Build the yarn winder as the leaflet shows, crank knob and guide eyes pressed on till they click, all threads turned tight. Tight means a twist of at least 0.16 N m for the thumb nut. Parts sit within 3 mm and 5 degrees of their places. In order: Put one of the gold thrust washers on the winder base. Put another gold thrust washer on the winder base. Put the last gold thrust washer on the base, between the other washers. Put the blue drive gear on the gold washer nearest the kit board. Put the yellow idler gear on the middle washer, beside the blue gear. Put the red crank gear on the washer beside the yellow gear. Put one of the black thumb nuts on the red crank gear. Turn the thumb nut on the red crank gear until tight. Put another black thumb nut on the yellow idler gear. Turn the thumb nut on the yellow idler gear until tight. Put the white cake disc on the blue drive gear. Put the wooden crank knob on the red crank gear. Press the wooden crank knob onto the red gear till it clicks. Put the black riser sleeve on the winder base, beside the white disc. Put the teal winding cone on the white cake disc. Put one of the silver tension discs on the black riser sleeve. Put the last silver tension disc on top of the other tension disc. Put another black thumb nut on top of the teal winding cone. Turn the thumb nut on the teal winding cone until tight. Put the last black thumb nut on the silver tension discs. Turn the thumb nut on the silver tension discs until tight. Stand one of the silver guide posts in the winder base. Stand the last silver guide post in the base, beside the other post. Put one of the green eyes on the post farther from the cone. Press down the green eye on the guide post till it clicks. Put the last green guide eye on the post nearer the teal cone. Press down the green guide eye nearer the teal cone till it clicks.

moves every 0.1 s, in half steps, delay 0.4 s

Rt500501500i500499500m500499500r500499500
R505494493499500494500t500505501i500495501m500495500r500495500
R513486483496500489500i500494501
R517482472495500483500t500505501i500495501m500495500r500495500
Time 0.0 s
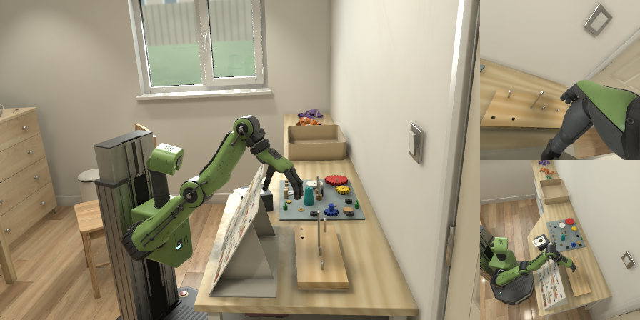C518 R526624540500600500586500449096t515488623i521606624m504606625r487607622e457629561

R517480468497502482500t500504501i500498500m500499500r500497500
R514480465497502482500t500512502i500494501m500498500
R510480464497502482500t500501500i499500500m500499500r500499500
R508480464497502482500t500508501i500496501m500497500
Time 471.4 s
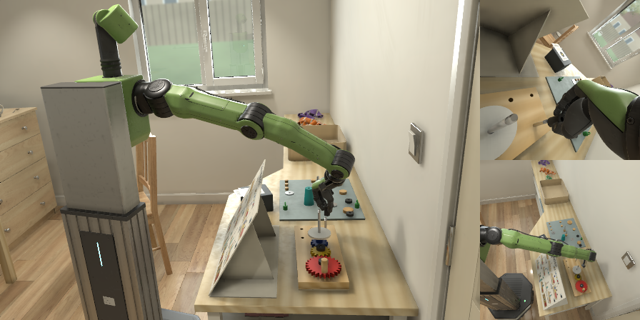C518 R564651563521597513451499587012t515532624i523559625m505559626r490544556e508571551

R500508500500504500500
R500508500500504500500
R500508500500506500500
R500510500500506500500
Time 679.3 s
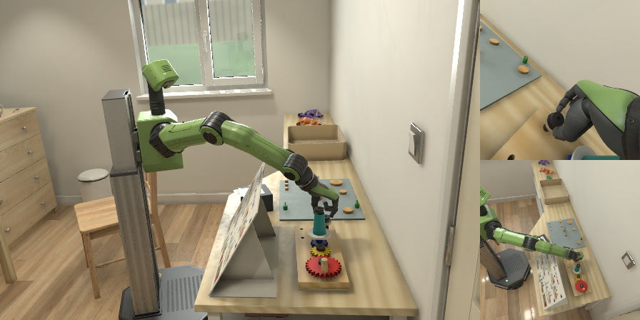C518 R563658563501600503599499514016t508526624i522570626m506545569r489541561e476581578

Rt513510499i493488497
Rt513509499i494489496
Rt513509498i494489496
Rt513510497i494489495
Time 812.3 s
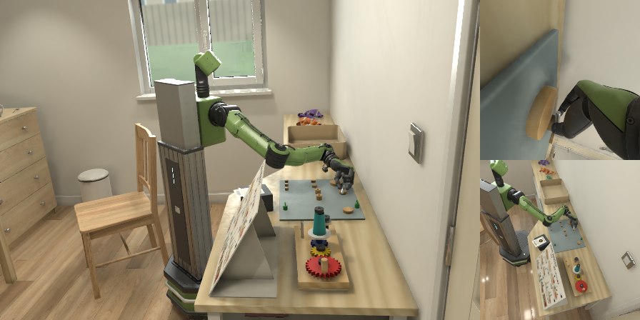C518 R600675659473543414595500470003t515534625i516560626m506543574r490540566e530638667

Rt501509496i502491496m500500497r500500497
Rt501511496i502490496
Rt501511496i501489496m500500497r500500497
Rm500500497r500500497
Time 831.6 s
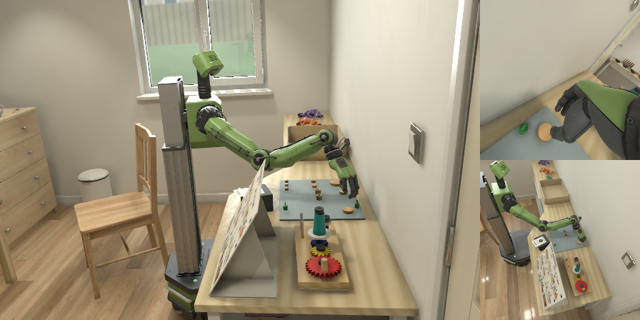C518 R595660609508600504535501406030t515524624i524569625m506569625r490540566e516638654

R507508505500496500500
R503500500
R500498500500500500500
R500500500
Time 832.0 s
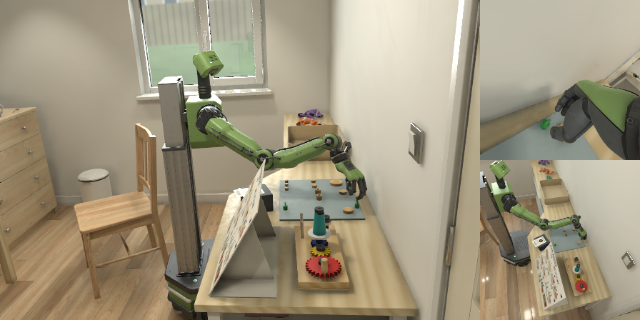C518 R602666617506600503550500413030t515524624i524569625m506569625r490540566e519639659

R501510502
R504522505
R505530506500498500500
R507532505
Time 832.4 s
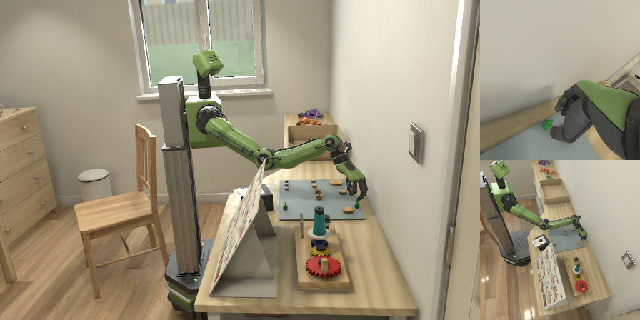C518 R602666617506600504551500414030t515524624i524569625m506569625r490540566e519639660

R505530503500496500500
R505526503
R504520502
R503514500
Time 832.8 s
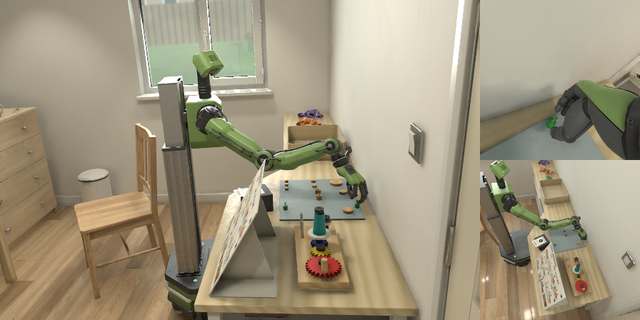C518 R603670617506600504551500414030t515524624i524569625m506569625r490540566e519640660

hold
hold
hold
Rt500504500i500496500m500496500
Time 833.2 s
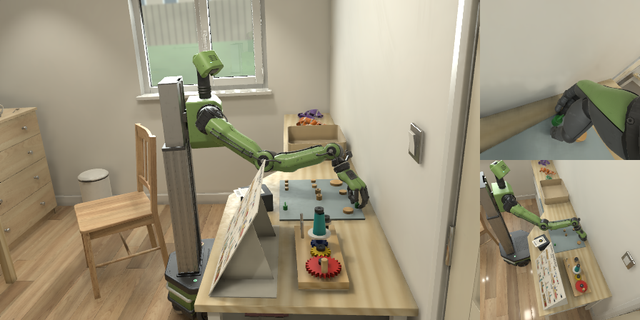C518 R604675618506600504553500415030t515524624i524569625m506569625r490540566e519642661

hold
Rm500496500
Rt500503500i500496500m500496500
Rt500503500m500496500
Rt500503500i500496500m500496500
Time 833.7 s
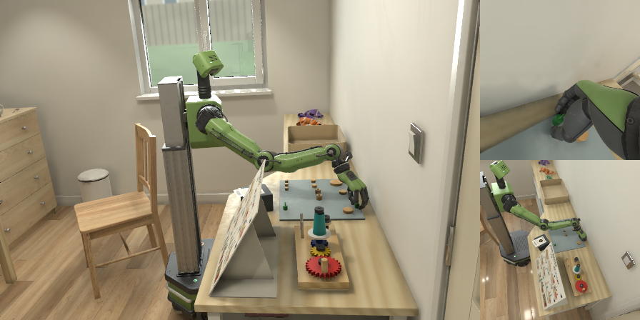C518 R604676618506600504553500415026t515526624i524568625m506567625r490540566e519642661

Rt500503500i500496500m500496500
Rt500503500i500496500m500496500
Rt500503500i500496500m500496500
Rt499499500i500496500m500501500
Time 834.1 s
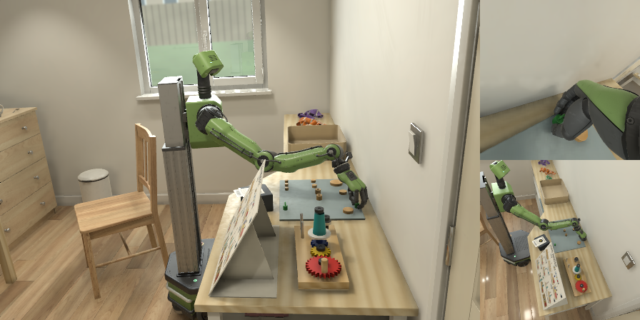C518 R604676618506600504553500415018t515530624i524563625m506562625r490540566e519642661

Ri500496500
Rt500501500i499500500m500499500
Rt501509498i499499499m500495499r500500499
Rt502512497i499498499m500494498r500500497
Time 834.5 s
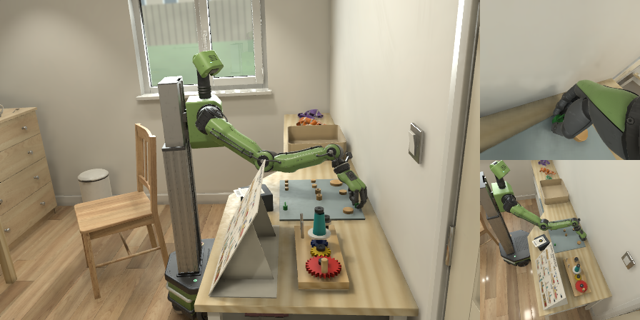C518 R604676618506600504553500415012t516532624i524558625m506559625r490540566e519642661

R501498502t501509498
R501490502t501510497i499495498r500500497
R500482503t501511497i499494498m499494497r500500497
R498472501
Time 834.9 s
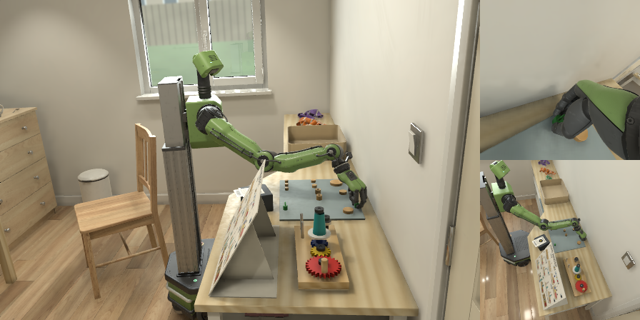C518 R604676618506600504553500415011t515532624i523558625m506559625r490540565e519642661

R500476500r500500497
R502486499t501512496
R500496500m500494498r500501497
Ri499494498
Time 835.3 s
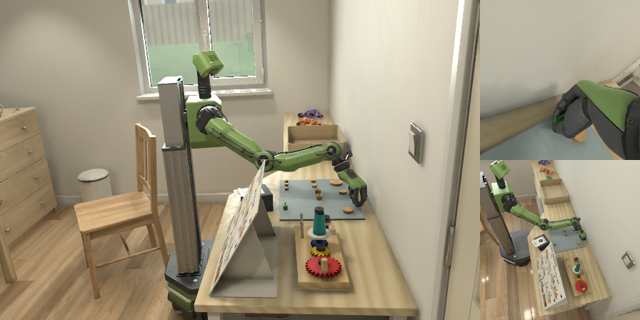C518 R604673618506600504553500415010t516533624i523557625m506558625r490540561e519641661

Rr500501498
R495490491t500512496m500493497r500501499
R491468474498504501500t500513496
R484448456500508500500i499493498r500501499
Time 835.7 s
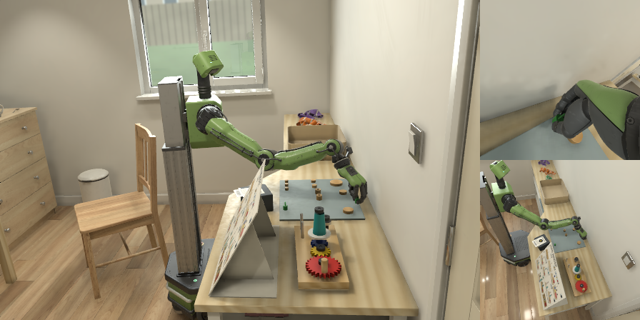C518 R604671618506600504553500415009t516534624i523557625m506559625r490541558e520640661

R477438444500510500500t501513496
R470442439500512500500
R470448442500512500500t502514495i498493497m499492496
R472458451500510500500
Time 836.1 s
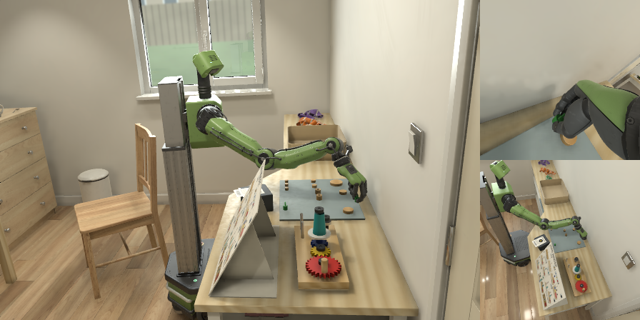C518 R603665613506600504550500414009t515534624i524557625m506559625r490542556e520637659

R477466459500508500500t502515495
R483478473
R493488488
hold
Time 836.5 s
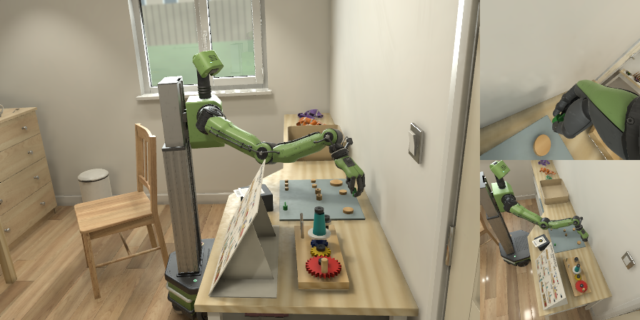C518 R597656603506600503544500410009t515534624i523557625m506558625r490543556e520631654

hold
hold
R498500501 B500500495
B500500481
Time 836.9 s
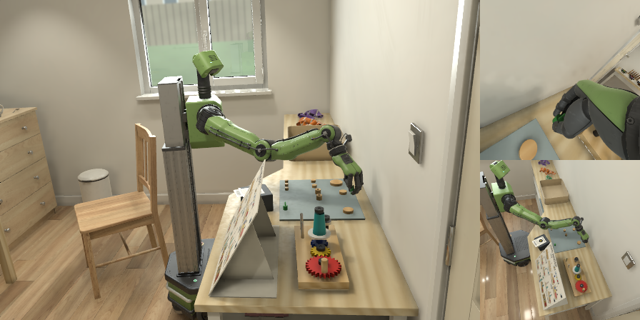C518 R595652598506600503542500409008t515534624i523557625m505558625r490543556e519627652

R499500498 B500500464
R496500495 B500500454
B500500459
B500500476
R504498504
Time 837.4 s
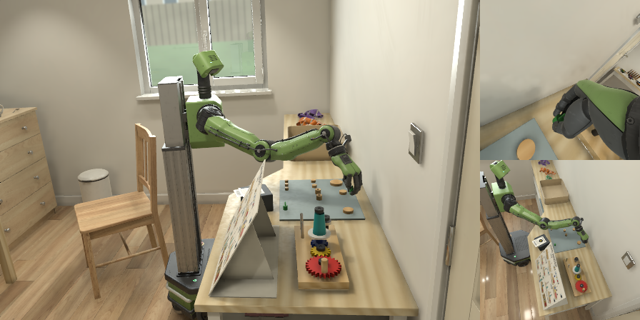C518 R592652596506600503540500408008t515534624i523557625m505558625r490543556e517627650

R504500507
hold
hold
hold
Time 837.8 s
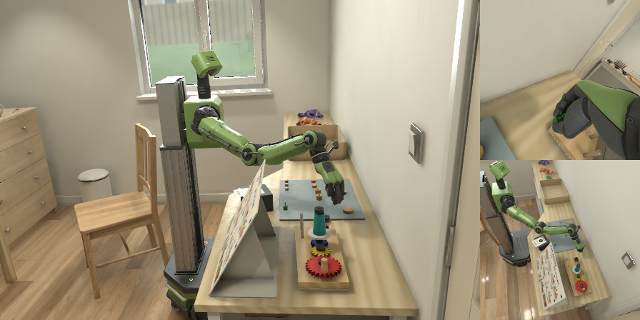C518 R574652579506600502530500405008t515534624i523557625m505558625r490543556e506627642

R479490494501512499500
R457480487503522500500
R439478481504530498500
R434480479503534497500
